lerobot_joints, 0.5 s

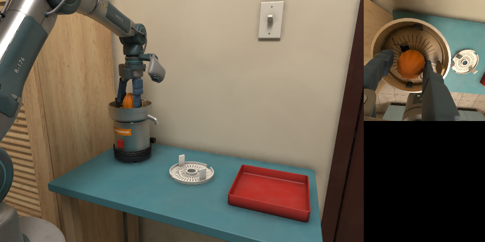R joints 3 33 76 0 71 -166, 653 -35 215, 0 0 -100, -29 -96 0, 66. Torso joints 43. Camera -249 -461 439, 92 26 -28, 27 -96 0
{"j1.pos": 3.1, "j2.pos": 32.7, "j3.pos": 76.2, "j4.pos": -0.2, "j5.pos": 70.8, "j6.pos": -165.9, "grip.pos": 74, "t1.pos": 42.9}

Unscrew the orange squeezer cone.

{"j1.pos": 2.9, "j2.pos": 31.1, "j3.pos": 78.9, "j4.pos": -0.2, "j5.pos": 69.8, "j6.pos": -142.9, "grip.pos": 74, "t1.pos": 43.0}
